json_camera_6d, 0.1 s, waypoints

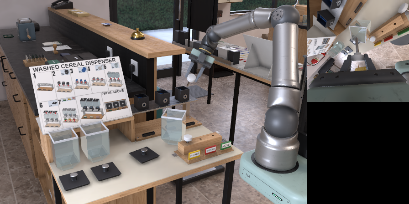R 177 -114 1525, -46 89 4, 89 46 -7, 38. Base. Camera 809, 0 -93 -38
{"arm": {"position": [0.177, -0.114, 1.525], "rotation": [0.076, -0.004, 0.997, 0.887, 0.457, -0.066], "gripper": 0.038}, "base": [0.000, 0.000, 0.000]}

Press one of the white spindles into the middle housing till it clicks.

{"arm": {"position": [0.166, -0.131, 1.531], "rotation": [0.044, -0.082, 0.996, 0.882, 0.471, 0.000], "gripper": 0.028}, "base": [0.000, 0.000, 0.000]}
